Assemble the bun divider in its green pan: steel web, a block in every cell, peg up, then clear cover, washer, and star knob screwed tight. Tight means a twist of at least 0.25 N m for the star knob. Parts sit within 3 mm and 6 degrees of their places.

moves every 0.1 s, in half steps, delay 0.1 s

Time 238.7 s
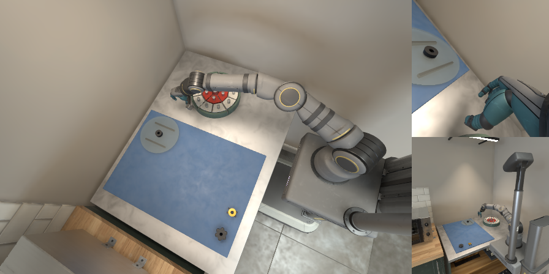C568 R456691368498600504410497542030t513510604i513569606m505537562e556637333

R461502451468532519500e483516488
R461502451470532522500
R461502451472534522500
R461502451472534522500
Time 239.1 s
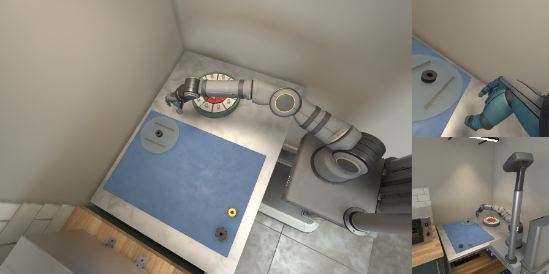C568 R449691359487598487419498559030t513510604i513569606m505537562e553639331

R459502451473534525500
R459502451472532527500
R460504449474532527500
R455504445476532528500
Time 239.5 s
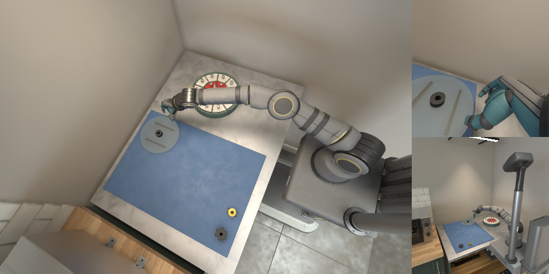C568 R442692351471593476433498574030t513510604i513569606m505537562e551639328

R452506442479532527500
R449514439484526522500
R453520445491518516500
R468522462495510509500
